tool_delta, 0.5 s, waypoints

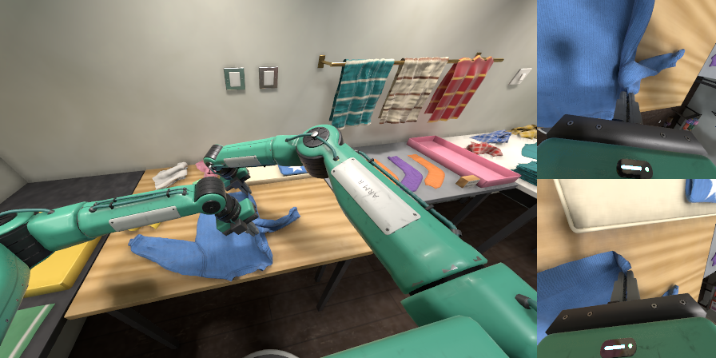R -87 518 562, 45 89 12, 86 -47 23, 3. L -46 487 343, 45 88 13, 85 -47 24, 3. Base. Head -12 38. Camera 1341, 0 62 78, 100 0 0

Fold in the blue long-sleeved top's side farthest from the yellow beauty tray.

R500486502484500500497 L500467508484500500498 B500500500
